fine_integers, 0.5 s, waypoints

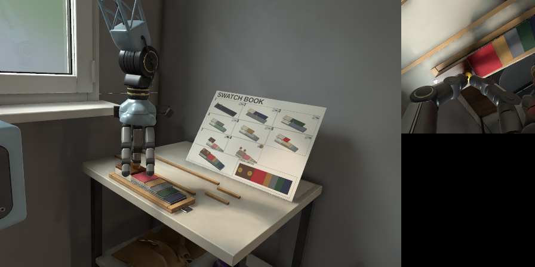R 637 213 877, 0 0 -100, -68 -73 0, 1, tips 0 -13 174, 30 113 166, 0 12 177, -30 115 165. Camera 70 -338 1158, 83 50 -24, 53 -84 9
63704,21280,87730,29196,-11504,32,111,0,-1264,17450,3034,11287,16598,0,1177,17678,-3034,11507,16501

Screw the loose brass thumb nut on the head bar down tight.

63866,21325,87859,30680,6801,2,1364,0,-1940,17582,3034,12489,15658,0,1756,17800,-3034,12456,15680
